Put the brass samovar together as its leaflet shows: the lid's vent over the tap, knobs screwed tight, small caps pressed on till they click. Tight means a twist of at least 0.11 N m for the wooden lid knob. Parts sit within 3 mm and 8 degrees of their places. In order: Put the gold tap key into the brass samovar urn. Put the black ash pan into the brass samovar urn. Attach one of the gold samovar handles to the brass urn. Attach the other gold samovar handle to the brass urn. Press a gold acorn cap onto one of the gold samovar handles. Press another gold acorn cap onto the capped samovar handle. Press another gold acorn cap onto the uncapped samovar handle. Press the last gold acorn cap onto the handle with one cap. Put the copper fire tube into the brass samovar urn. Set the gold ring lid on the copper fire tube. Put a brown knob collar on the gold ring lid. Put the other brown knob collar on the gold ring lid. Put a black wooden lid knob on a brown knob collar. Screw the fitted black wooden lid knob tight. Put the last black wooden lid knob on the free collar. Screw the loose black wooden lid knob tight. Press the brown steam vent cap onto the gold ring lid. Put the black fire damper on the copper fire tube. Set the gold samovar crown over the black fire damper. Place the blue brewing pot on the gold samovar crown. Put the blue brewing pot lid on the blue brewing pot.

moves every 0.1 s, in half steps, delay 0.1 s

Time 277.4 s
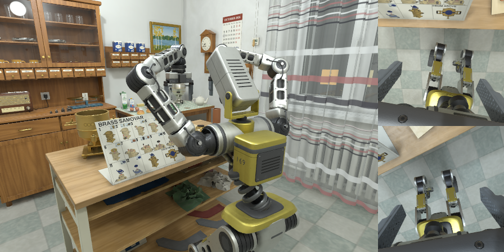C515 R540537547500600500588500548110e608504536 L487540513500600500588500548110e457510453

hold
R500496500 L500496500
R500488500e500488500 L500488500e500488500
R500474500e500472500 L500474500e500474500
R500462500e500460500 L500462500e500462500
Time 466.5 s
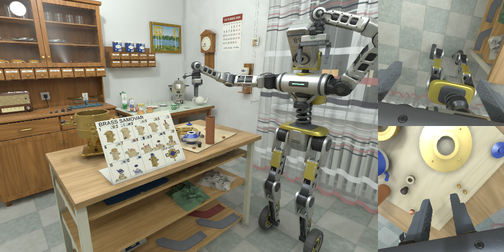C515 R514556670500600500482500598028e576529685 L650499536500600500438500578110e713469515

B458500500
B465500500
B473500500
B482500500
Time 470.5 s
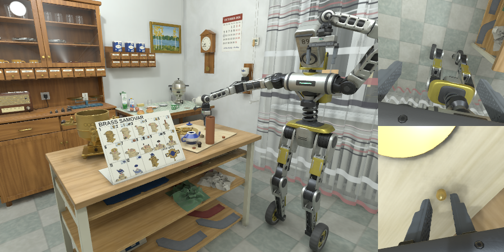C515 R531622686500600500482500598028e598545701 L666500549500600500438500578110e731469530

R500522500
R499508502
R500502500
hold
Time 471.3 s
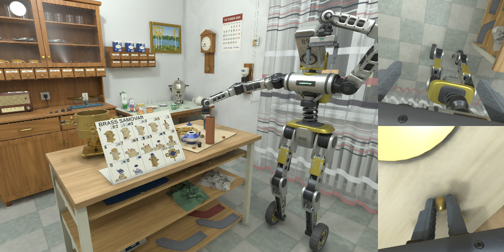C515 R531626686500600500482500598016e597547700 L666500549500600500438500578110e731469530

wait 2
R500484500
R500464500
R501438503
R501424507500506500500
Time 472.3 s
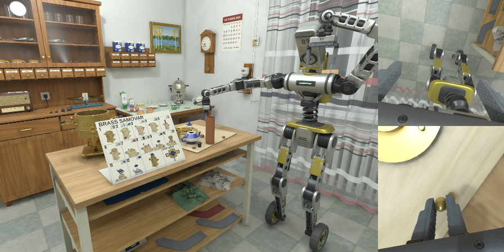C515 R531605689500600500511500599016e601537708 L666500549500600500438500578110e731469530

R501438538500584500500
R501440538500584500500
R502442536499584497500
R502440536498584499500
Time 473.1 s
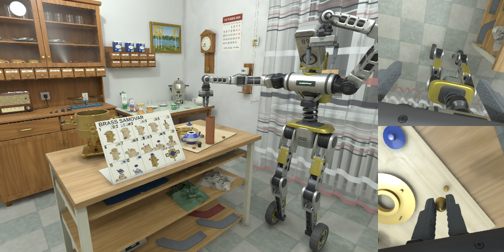C515 R532581704500600499595500531016e604531712 L666500549500600500438500578110e731469530

R502442536501584498500
R500442535500582500500
R501446533500574500500
R503454528500564500500
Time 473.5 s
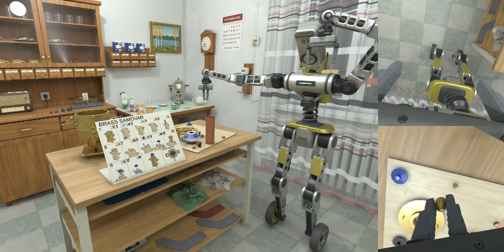C515 R532568711500600499596500471016e603530711 L666500549500600500438500578110e731469530

R502466520500550500500
R500476515502534501500
R499488506503516499500
hold
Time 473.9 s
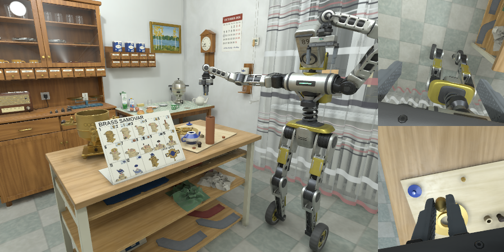C515 R533560716500600500577500436016e601529709 L666500549500600500438500578110e731469530

R500500500500500500500
hold
hold
hold
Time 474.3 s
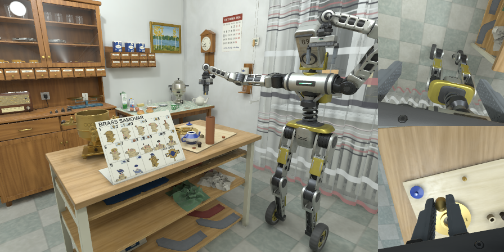C515 R533560716500600500576500436016e601529709 L666500549500600500438500578110e731469530

B503500500
B507500500
B512500500
B517500500
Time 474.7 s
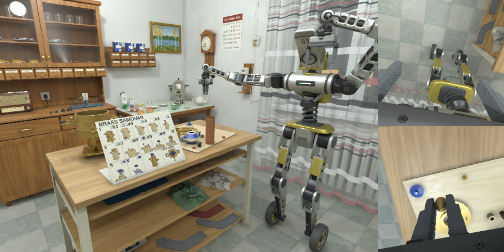C515 R532560715500600500577500436016e600529708 L665499548500600500438500578110e730469529

B522500500
B526500500
B530500500
B535500500
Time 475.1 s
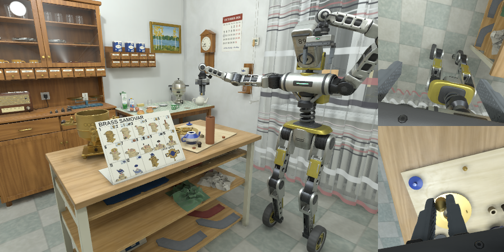C515 R524560709500600500577500436016e593529702 L657500542500600500438500578110e723469524

B540500500
B544500500
B547500500
B551500500
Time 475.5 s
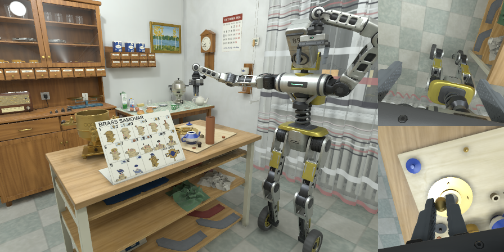C515 R510560698500600500577500436016e580529692 L644500531500600500438500578110e711469514

B555500500
B558500500
R498502499 B561500500
B564500500
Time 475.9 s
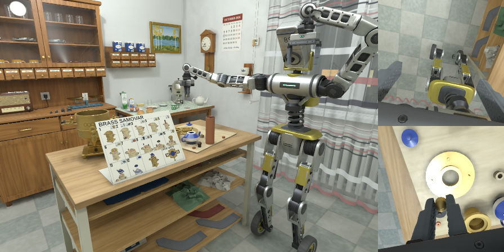C515 R492560683500600500577500436016e562529678 L625500516500600500438500578110e693469499

B567500500
B569500500
B571500500
B573500500
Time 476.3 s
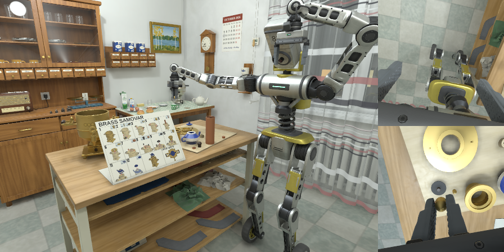C515 R469560665500600500577500436016e540529660 L603500498500600500438500578110e671469482

B574500500
B575500500
B576500501
B577500501
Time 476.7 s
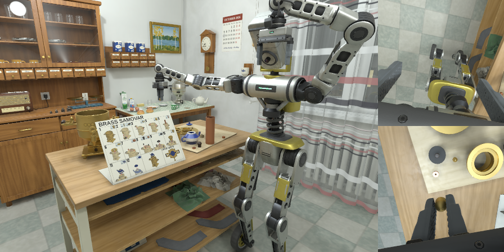C515 R445560646500600500577500436016e516529640 L578500478500600500438500578110e646469462

B577500500
B577500500
B576500500
B575500500
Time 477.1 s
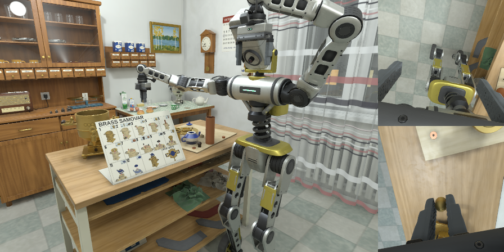C515 R419560625500600500577500436016e490529620 L553500458500600500438500578110e621469441

B575500500
B574500500
B572500500
B569500500
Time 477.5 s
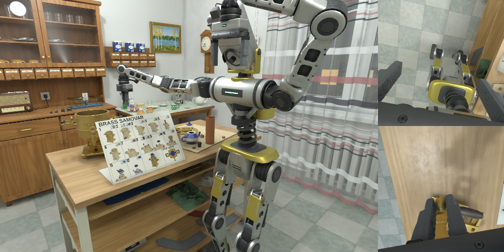C515 R391560602500600500577500436016e459529595 L525500435500600500438500578110e590469417

B567500500
B564500500
B562500500
B559500500
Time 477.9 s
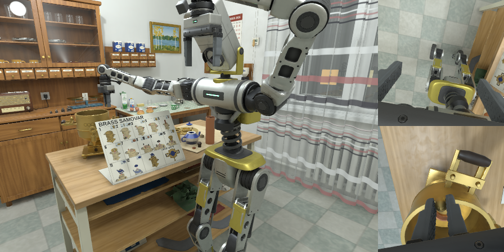C515 R372560587500600500577500436016e443529582 L506500420500600500438500578110e573469403

B556500500
B552500500
B548500500
B544500500
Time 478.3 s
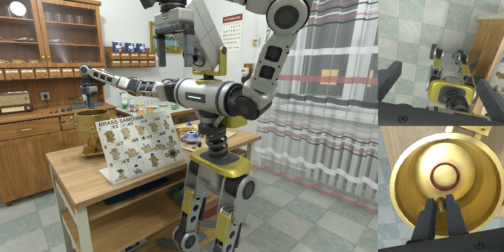C515 R354560572500600500577500436016e424529566 L488500405500600500438500578110e555469388

B540500500
B536500500
B532500500
B528500500
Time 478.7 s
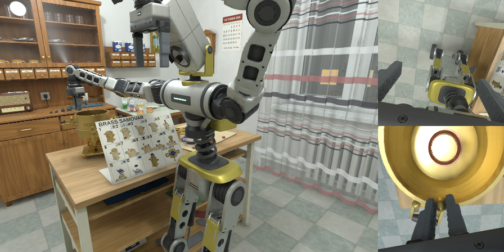C515 R341560562500600500577500436016e410529556 L475500395500600500438500578110e541469377

B523500500
B518500500
B512500500
B508500500
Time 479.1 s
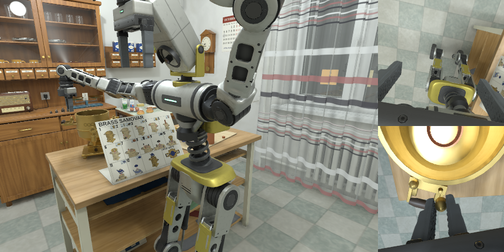C515 R334560556500600500577500436016e402529549 L467500389500600500438500578110e533469371

hold
hold
hold
hold
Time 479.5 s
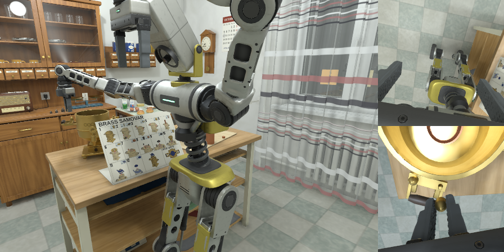C515 R333560555500600500577500436016e401529548 L467500389500600500438500578110e532469370

hold
hold
R500512500
R500526500
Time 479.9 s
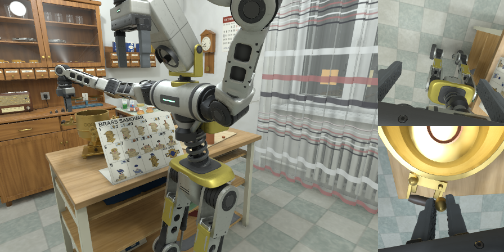C515 R333560555500600500577500436016e401529548 L467500389500600500438500578110e532469370

R499540502
R499546502
R499542502
R498530499
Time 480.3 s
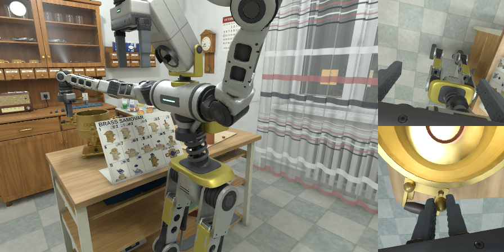C515 R333569556500600500577500436016e403530550 L467500389500600500438500578110e532469370

R500516500
hold
hold
hold
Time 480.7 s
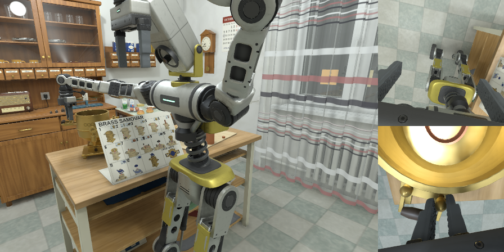C515 R333572556500600500577500436016e404530551 L467500389500600500438500578110e532469370

R498500499
R498502499
R500506500
R500508500
R500508500
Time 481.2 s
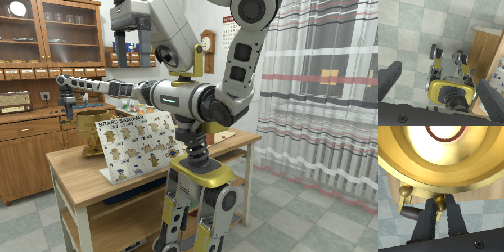C515 R332572556500600500577500436016e403530551 L467500389500600500438500578110e532469370

R500508500
hold
hold
hold
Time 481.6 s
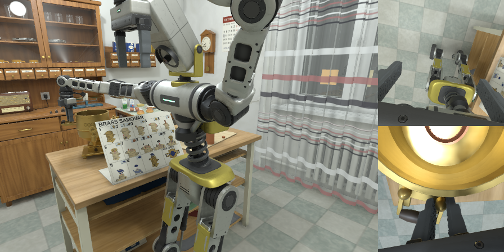C515 R333574556500600500577500436016e404531551 L467500389500600500438500578110e532469370

R500504500
R498508499
R498512499
R498514499
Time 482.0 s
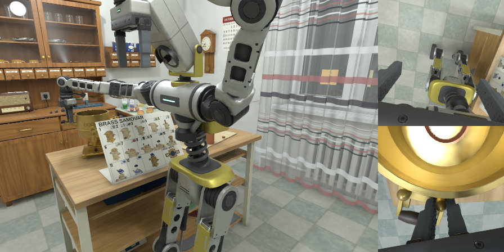C515 R333575556500600500577500436016e404531551 L467500389500600500438500578110e532469370

R500518500
R498522499
R498524499
R498522499
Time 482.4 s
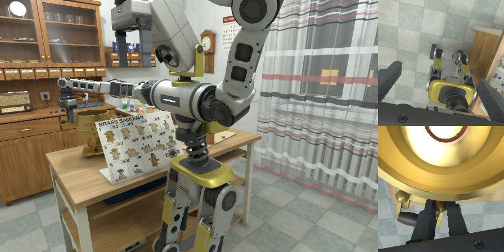C515 R333575556499600500577501436016e404531552 L467500388500600500438500578110e532469370

R498524499
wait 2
R498514499
R498506499
R498502499
R498498499
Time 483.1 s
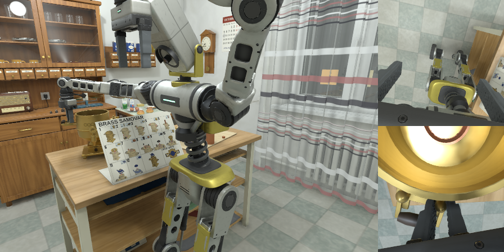C515 R333575556499600500577500436016e404531552 L467500388500600500438500578110e532469370

R498496499
hold
hold
R498494499500500500512
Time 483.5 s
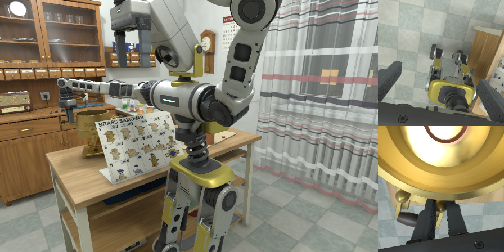C515 R333575556500600500577500436016e404531552 L467499389500600500438500578110e532469370

hold
hold
hold
R502492501
R500476500
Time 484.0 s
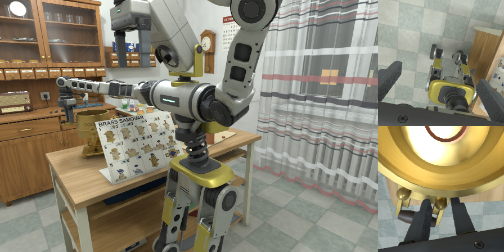C515 R332575556500600500577500436028e403531551 L467500389500600500438500578110e532469370

R501460492500494500500
R500448476500482500500
R501448452500460500500
R500462424500436500500
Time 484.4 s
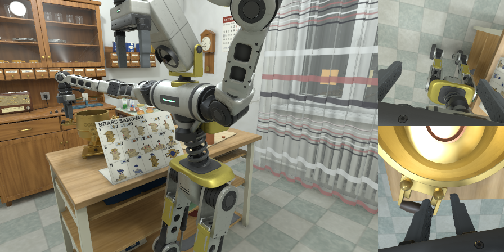C515 R333567554500600500580500440028e402530550 L467500389500600500438500578110e532469370

R501474407500422500500
R500478400500418500500
R500478404500422500500
R501482413500430500500
